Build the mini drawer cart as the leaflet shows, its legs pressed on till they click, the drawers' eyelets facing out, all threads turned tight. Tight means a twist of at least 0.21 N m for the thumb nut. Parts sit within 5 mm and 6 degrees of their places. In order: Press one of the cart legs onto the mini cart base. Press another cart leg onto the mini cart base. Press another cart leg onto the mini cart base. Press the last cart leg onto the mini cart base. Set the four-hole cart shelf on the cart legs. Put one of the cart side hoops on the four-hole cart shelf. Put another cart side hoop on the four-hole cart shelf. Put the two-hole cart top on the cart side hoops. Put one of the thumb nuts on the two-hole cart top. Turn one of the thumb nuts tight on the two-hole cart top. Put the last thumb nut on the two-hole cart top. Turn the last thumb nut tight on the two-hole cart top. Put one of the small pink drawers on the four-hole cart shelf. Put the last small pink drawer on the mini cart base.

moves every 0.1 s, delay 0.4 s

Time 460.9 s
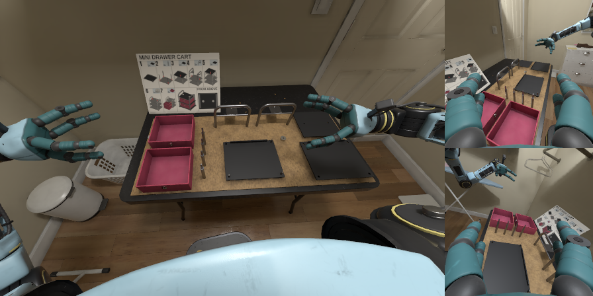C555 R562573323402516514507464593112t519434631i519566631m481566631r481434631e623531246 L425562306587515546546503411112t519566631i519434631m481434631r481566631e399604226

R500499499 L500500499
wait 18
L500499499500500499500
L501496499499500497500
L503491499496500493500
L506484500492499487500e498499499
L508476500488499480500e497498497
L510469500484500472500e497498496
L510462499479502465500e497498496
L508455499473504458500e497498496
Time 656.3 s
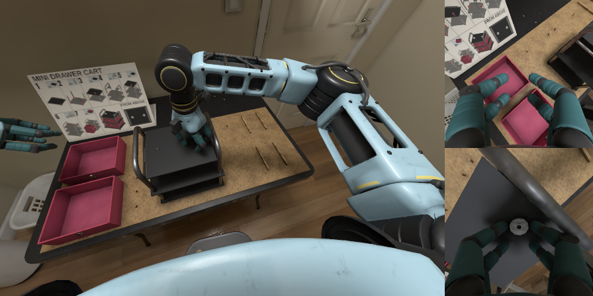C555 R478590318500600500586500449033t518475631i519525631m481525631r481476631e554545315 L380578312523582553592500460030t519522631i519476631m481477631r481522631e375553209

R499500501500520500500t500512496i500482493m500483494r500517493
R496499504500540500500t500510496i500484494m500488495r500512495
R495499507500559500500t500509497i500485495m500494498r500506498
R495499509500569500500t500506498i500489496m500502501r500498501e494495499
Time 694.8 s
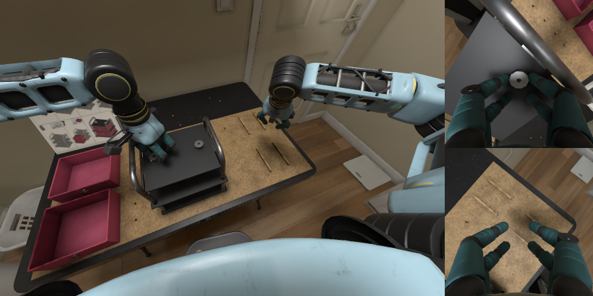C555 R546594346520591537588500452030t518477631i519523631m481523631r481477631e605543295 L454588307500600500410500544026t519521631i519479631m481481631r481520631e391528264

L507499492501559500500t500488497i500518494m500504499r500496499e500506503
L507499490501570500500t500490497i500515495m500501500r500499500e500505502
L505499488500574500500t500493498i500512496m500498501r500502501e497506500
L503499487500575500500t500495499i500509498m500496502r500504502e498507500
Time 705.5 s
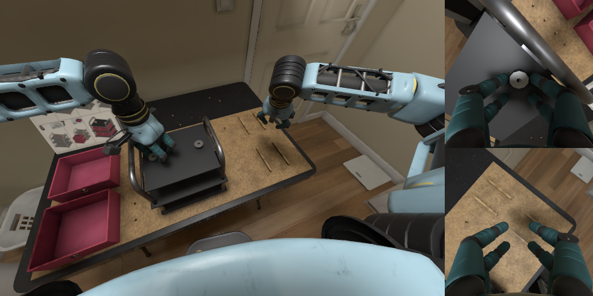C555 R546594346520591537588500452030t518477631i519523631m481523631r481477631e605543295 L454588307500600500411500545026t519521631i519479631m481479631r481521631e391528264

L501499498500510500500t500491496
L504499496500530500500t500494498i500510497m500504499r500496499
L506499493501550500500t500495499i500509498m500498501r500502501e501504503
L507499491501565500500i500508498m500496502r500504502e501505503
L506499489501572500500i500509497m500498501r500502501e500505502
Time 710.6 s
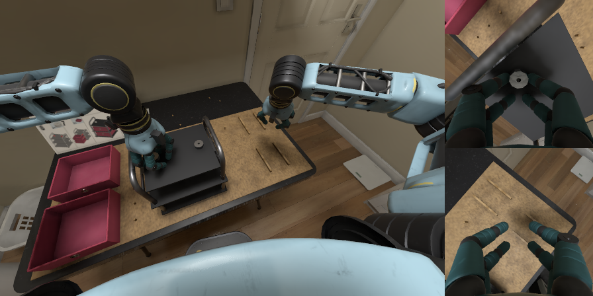C555 R546593346520591537588500452030t518477631i519523631m481523631r481477631e605543295 L456588301500600500533500595024t519520631i519479631m481486630r481514630e390532264

L500500501500491500500t500498500i500502500m500501500r500499500
L500500502500479500500t500501500i500498500m500498500r500502500
L500500505500459500500t500504500i500496500m500495501r500506501
L499500508500442500500t500505500i500495500m500494501r500507501e504494502
L498500510501430500500i500497500m500494500r500506500e504492501
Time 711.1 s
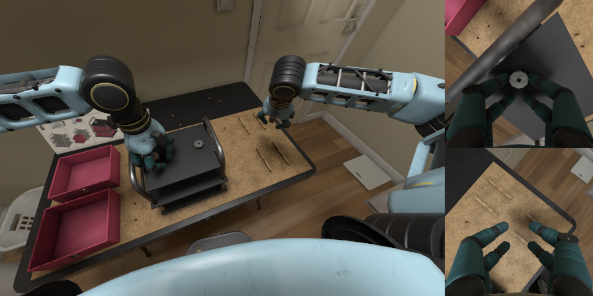C555 R546593346520591537588500452030t518477631i519523631m481523631r481477631e605543295 L457588302500600500531500595024t519520631i519480631m481487630r481514630e390532264

L496499511501425500500t500501500m500494500r500505500e503491500
L494499509500423500500e502492499
L492499508500426500500e500493497
L493500505500445500500m500498501r500502501
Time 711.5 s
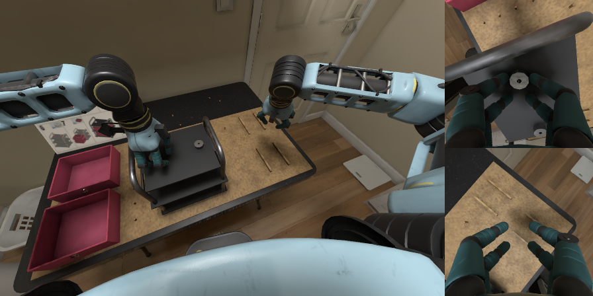C555 R546593346520591537588500452030t518477631i519523631m481523631r481477631e605543295 L456588304500600500479500598033t519525631i519476632m481481631r481520630e391530265

hold
hold
Lm500499500
hold
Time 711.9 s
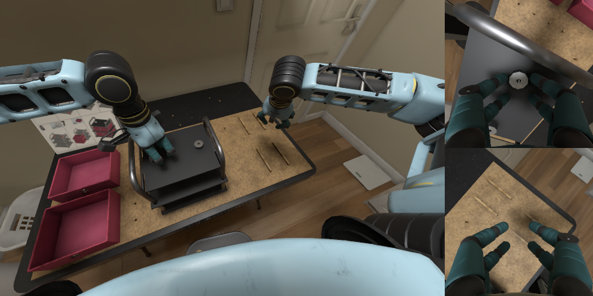C555 R546594346520591537588500452030t518477631i519523631m481523631r481477631e605543295 L454588307500600500416500555033t519524631i519475631m481477631r481523630e391528264

hold
Lt500495500i500506500m500505500r500495500
hold
Lt500495500r500495500
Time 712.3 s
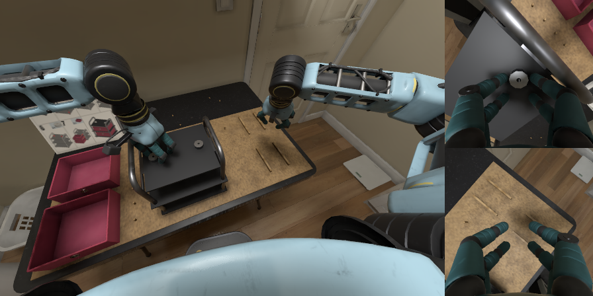C555 R546593346520591537588500452030t518477631i519523631m481523631r481477631e605543295 L454588307500600500411500545033t519524631i519475631m481476631r481524631e391528264

Lt500497499i500505499m500504499r500495499
Lt500492497i500513495m500511496r500488496
Lt500488495i500520492m500518493r500482493
L500500499500503500500t500490496i500518493m500513495r500487495
L502499497500520500500t500490497i500517494
L505499495500540500500t500492498i500513496m500499501r500501501
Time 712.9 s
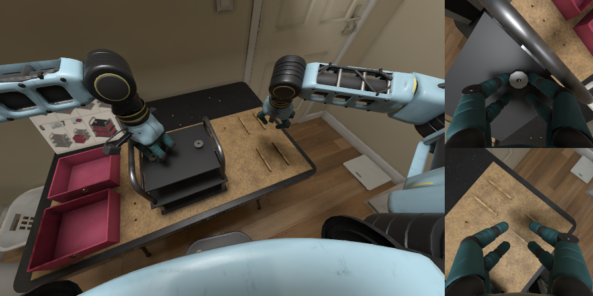C555 R546593346520591537588500452030t518477631i519523631m481523631r481477631e605543295 L454588307500600500411500545025t519520631i519479632m481481631r481518631e391528264

L506499492501558500500t500495499i500510497m500496502r500504502e500504502
L506499490500569500500t500496500i500507499m500493503r500506503e500504502
L505499488500574500500t500497499i500506498r500506502e498506501
L503499487500575500500t500497500i500505499m500494502r500506502e497508500
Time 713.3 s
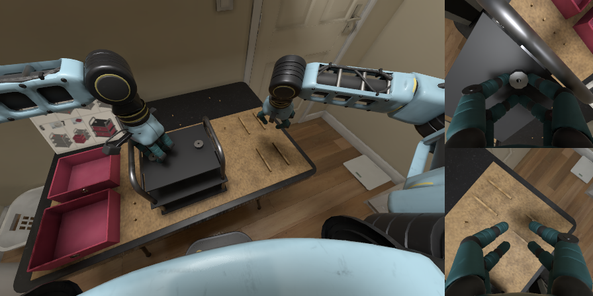C555 R546593346520591537588500452030t518477631i519523631m481523631r481477631e605543295 L454588307500600500415500553022t519518630i519481631m481493626r481506627e391529264

L501500488500567500500t500498499m500496501r500505501e496508499
L500500490500556500500i500504499m500496501r500504501e496506498
L499500493500537500500i500503499r500503501
Lt500498500
